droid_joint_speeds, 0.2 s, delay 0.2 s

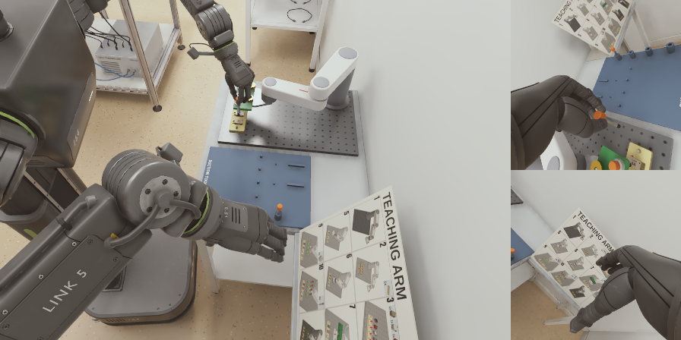R joints 138 80 -120 129 79 -74 50, 443 -300 355, 1 0 -100, 100 0 1, 81, tips 13 -10 103, 18 89 104, 3 90 105, -11 90 102, -24 88 86. L joints 102 68 -118 125 75 -37 13, 442 186 185, 1 0 -100, -66 75 -1, 6, tips 12 -29 104, 20 -49 106, 5 -48 105, -8 -35 47, -18 -35 43. Torso joints 770. Base. Camera 439 -487 807, 5 57 -82, 100 -5 2

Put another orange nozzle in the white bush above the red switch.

[0.00, 0.00, 0.00, 0.00, 0.00, 0.00, 0.00, 0.00, 0.000, 0.000, 0.000, 0.000, 0.000, 0.000, 0.000, 0.000, 0.000, 0.000, 0.000, 0.000, 0.000, 0.000, 0.000, 0.00, 0.36, 0.16, -0.41, 0.68, -0.33, -1.04, 1.00, 0.000, 0.000, 0.000, 0.000, 0.000, 0.000, 0.000, 0.000, 0.000, 0.000, 0.000, 0.000, 0.000, 0.000, 0.000, 0.001, 0.000, 0.000, 0.00]
